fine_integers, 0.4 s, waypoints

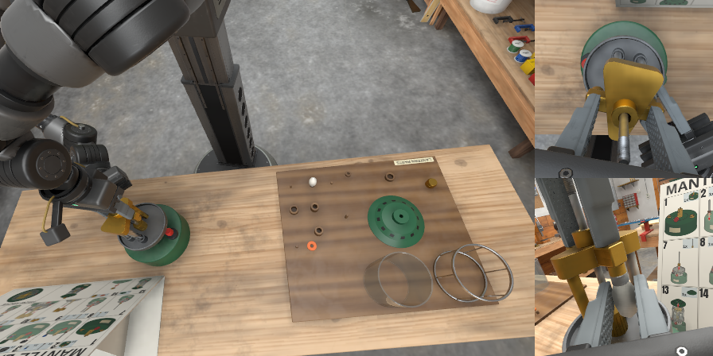R 533 0 177, 69 73 1, 73 -69 -2, 21. L 535 33 234, 0 0 -100, 3 -100 0, 46. Base. Camera 651 413 735, -43 -13 -89, -17 98 -6
53348,44,17732,-17320,-7277,-17359,2067,53495,3339,23438,-31401,-526,19,4600,0,0,0

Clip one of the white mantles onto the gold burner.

53350,-57,17321,-17355,-7350,-17338,3067,53570,3337,23342,-31406,-535,27,4605,2,0,-3
